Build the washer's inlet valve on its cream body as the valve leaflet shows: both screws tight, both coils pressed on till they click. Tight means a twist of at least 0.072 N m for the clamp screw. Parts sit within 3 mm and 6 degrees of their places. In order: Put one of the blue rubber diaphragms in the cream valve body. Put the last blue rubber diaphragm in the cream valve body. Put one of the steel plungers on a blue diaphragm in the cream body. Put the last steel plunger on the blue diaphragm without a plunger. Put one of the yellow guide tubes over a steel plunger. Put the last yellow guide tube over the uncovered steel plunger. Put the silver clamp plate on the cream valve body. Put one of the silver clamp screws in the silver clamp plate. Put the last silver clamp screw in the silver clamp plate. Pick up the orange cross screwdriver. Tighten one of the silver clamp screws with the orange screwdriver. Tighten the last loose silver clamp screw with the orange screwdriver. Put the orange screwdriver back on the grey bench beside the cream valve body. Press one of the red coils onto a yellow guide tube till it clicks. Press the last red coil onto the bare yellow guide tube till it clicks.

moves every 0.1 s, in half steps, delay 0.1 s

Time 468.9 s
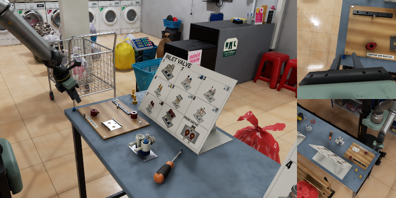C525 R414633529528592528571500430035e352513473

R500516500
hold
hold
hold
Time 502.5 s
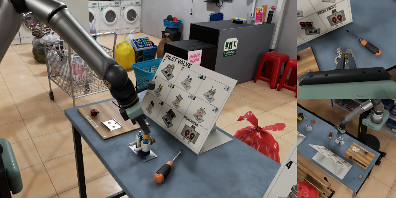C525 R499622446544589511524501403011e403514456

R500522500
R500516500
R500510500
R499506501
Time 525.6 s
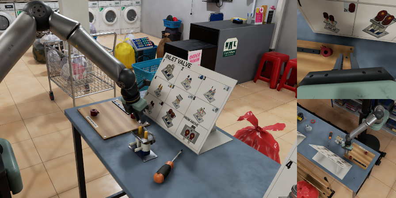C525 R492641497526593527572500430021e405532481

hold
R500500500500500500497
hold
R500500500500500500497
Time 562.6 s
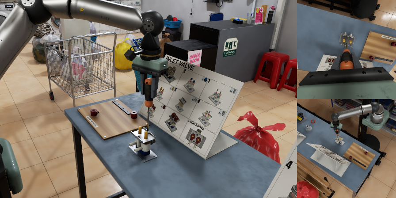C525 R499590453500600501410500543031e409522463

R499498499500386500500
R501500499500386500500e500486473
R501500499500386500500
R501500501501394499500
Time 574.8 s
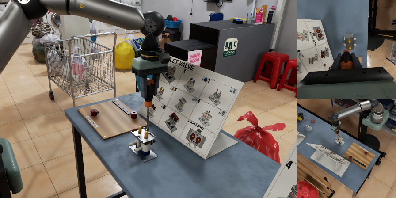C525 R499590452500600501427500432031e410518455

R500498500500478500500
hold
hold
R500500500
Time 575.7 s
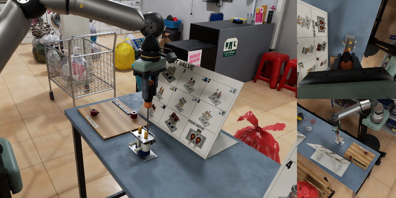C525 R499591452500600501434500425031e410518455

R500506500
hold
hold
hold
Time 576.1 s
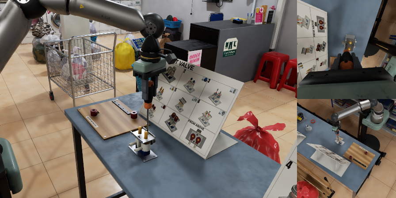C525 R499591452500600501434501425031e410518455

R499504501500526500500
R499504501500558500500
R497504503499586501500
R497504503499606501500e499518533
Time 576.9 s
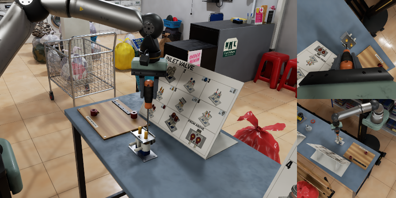C525 R499591452500600501405500532031e410523464

R501504504499618501500
R500504503500616500500e505526536
R500504503500616500500
R503504503500618500500
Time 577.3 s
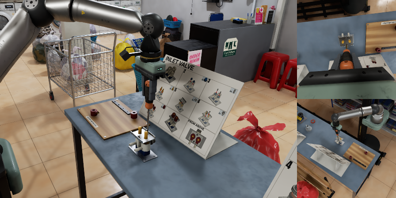C525 R499591453500600500455499590031e410527470

R503504503500618500500e507532532
R501504501499618499500
R501504501499616499500e505532530
R501504501499618499500
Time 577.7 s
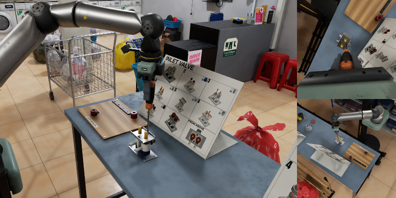C525 R499591453500600501552500585031e412535477

R503504500497618500500e510536526
R503504500499616499500
R501504499499618499500e509534522
R501504499497618500500
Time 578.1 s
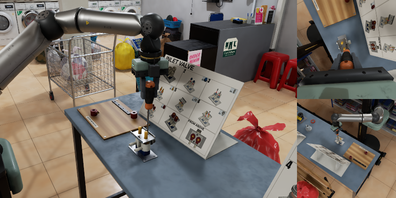C525 R499591453500600501597500524031e414540481

R503504500497616500500e510536520
R501504499497614500500
R500504500497594500500
R500502500497568500500e506522510
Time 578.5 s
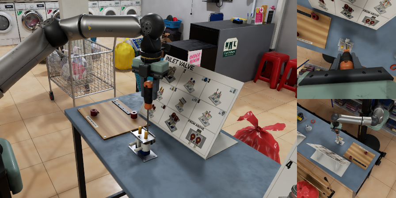C525 R499591453500600501574501433031e416547485

R501496499500530500500
R501490499500488500500
R501490499499440499500
R501496501499404499500e492478491
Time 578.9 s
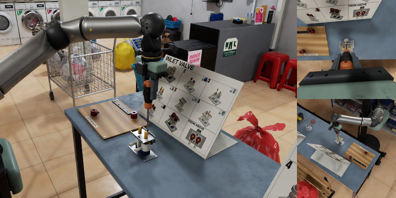C525 R500590452500600501568501427031e416547484

R500498503500390500500
R499498501500386500500e491472487
R499498501500384500500
R499500501500386500500e491472484
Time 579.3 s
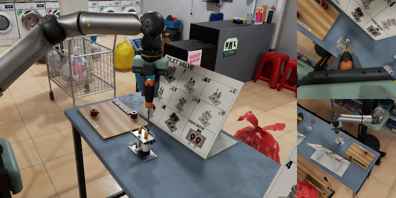C525 R500590453500600500600500503031e414540481

R499500499500386500500
R500500500500386500500e491470478
R500498500500386500500
R499498499500384500500e493472477
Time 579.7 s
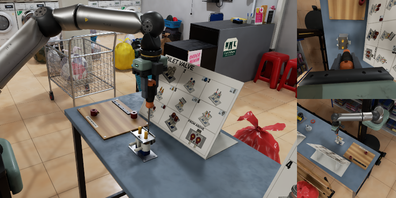C525 R499590453500600500561500579031e412534476

R499498499500384500500
R500500500500386500500
R499500499500386500500e495474473
R499500499500386500500
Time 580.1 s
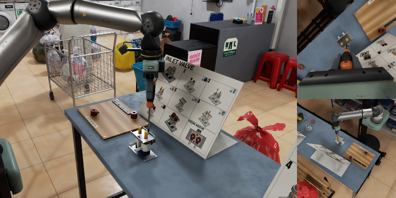C525 R499590453500600500487500599031e411529472

R500500500500386500500
R500498500500386500500e498478470
R500498500500386500500
R500500500500386500500e499482472
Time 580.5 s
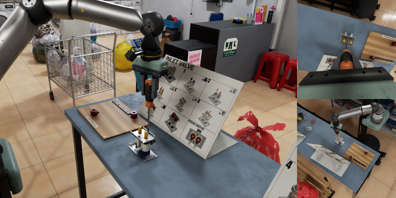C525 R499590453500600500410500543031e410522463

R500500497501386499500
R501500499501384499500
R501498499500384500500e503488473
R500498500500394500500
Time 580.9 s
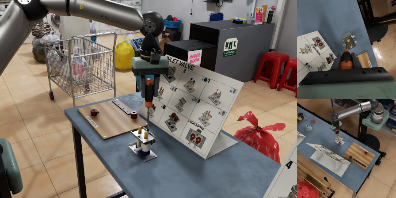C525 R499590452500600500410501457031e410519457

R500500500500436500500
R500498500500478500500
hold
R500500500
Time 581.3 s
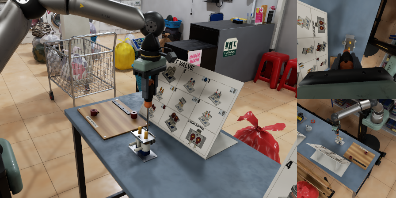C525 R499590453500600500434500425031e410518455

hold
hold
R500506500
R500514500
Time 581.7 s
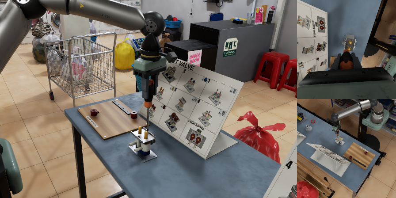C525 R499590452500600500434500425031e410518455

hold
hold
R499504501500526500500
R496504501500558500500
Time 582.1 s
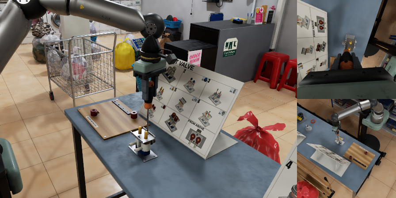C525 R499591452500600500432500427031e410518455

R496504501500586500500
R497504503499606501500e501516534
R500504503500614503500
R500504503500616503500
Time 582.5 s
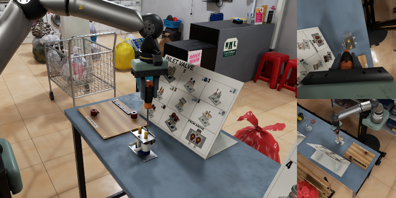C525 R499591452500600500401500488031e410521461

R499504501500618500500e501522537
R498504504500618500500
R498504504500618500500
R500504503500616500500e504528534
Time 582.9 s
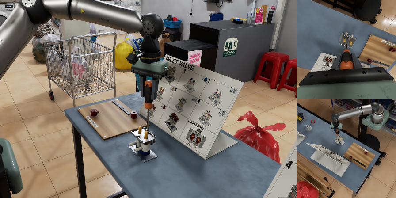C525 R499591452500600500421500562031e410524467

R503504503500616500500
R503504503500618500500
R501504501500618500500e505530533
R501504501499618499500
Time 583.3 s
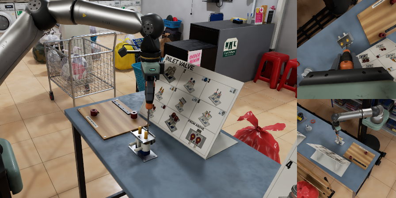C525 R499592453499600501510499599031e412532475

R503504503497616500500
R501504501499616499500e507536529
R503504500499618499500
R503504500497618500500
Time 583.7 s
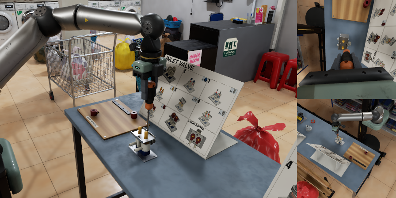C525 R499592453500600501584500554031e413539480

R503504500497616500500e510534523
R501504499499618499500
R500504500497618500500e507536520
R501504499497612500500
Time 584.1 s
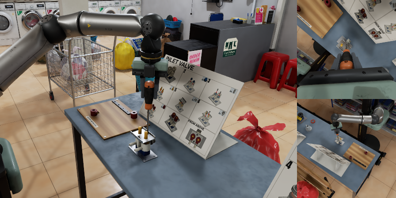C525 R499592453500600501595501468031e416545484

R500504500497594500500
R499502499497568500500e505522512
R501496499499530499500
R503490497499490501500
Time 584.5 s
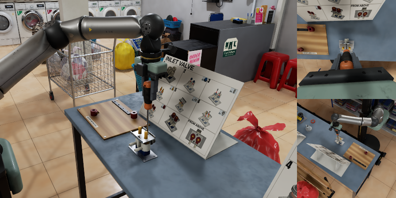C525 R499592453500600501559501419031e417549485

R501490499500440500500
R501496501501402499500e491476490
R500498503500388497500
R500498500500386500500e489472488
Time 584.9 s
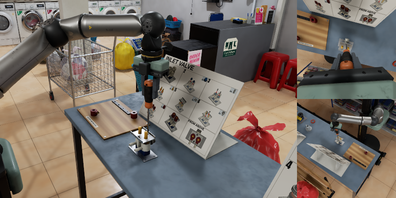C525 R500590453500600501592500460031e415544483

R497498500500386500500
R500500500500386500500e491472484
R499500501500386500500
R499500501500386500500
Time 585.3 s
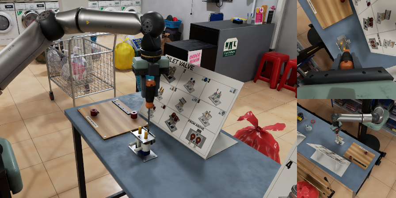C525 R500590453500600500589500546031e413537479

R499498499500386500500e491472478
R499498499500384500500
R500500500500386500500e493472477
R499498499500386500500
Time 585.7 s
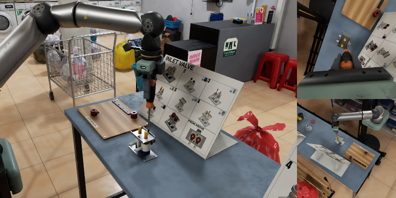C525 R499590453500600500520500598031e411531474

R500500500500386500500e495474473
R500500500501386499500
R500500500501386499500e495476470
R499498499500386500500
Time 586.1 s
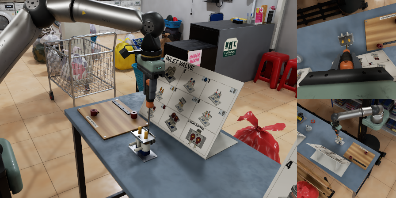C525 R499590453500600501437500578031e410525467

R500498500500386500500
R501498499500384500500e499482472
R501500499500386500500
R500500500500386500500
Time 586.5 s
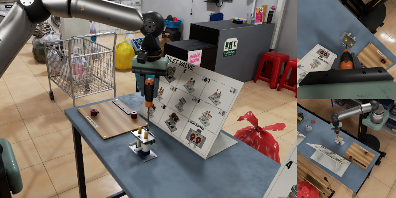C525 R499590452500600500400500500031e410521460

R500498497501386499500
R500500500501394499500e500488476
R501500501501434499500
R501500501500478500500
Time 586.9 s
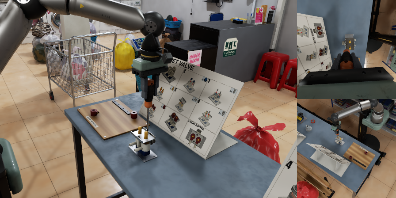C525 R500590452500600501431500428031e410518455

hold
R499500499500500500500
hold
R500498500
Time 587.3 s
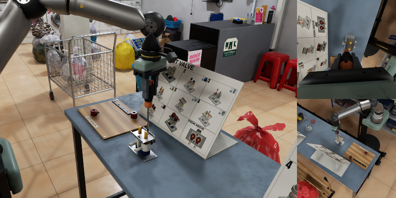C525 R499590452500600500434500425031e410518455

R501500501
R500508500
R500514500
hold
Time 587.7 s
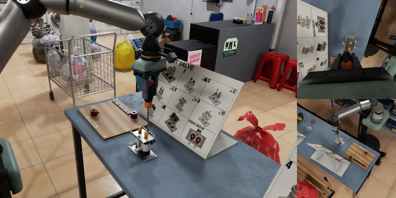C525 R499591452500600500434500425031e410518455

hold
R499504501500526500500
R496504501500558500500
R496504501500584500500
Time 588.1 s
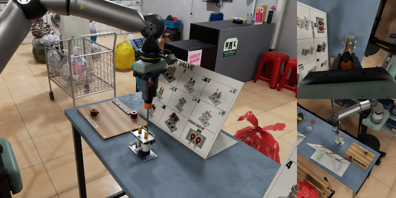C525 R499592452500600501424500435031e410519456

R497504503499602501500e499516533
R500504503500610503500
R500504503499612501500
R499504501500612500500e501522534
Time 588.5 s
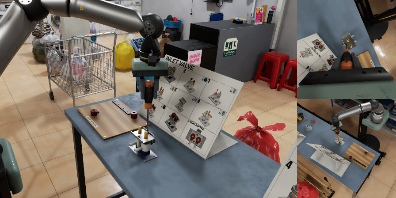C525 R499592452500600500400500497031e410521461

R498504504500612500500
R500504503500612500500
R500504503500612500500e505524533
R500504503500612500500
